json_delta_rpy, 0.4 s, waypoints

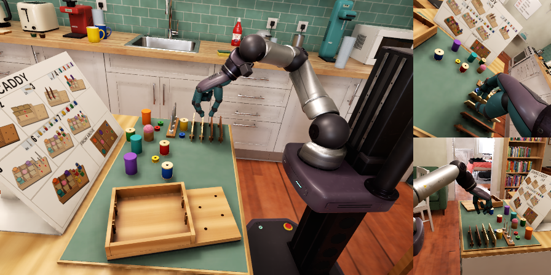R 448 -79 971, 0 0 -100, 100 -8 0, 13, tips 15 33 124, 24 61 125, 6 61 125, -10 40 65, -22 39 59. Base. Camera 551 626 1310, -13 -84 -52, -99 10 10

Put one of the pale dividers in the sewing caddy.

{"arm": {"position": {"x": 30.4, "y": -114.1, "z": -11.9}, "rotation": {"roll": -0.2, "pitch": 0.0, "yaw": -1.2}, "grip": 0.15, "thumb": {"thumb_x": 0.0, "thumb_y": -1.3, "thumb_z": 0.3}, "index": {"index_x": 0.4, "index_y": 0.9, "index_z": 0.1}, "middle": {"middle_x": 0.1, "middle_y": 0.5, "middle_z": 0.2}, "ring": {"ring_x": 0.0, "ring_y": 0.0, "ring_z": 0.9}, "little": {"little_x": 0.1, "little_y": -0.1, "little_z": 0.9}}, "base": {"forward": -0.2, "left": -0.2, "turn_left": 0.0}}
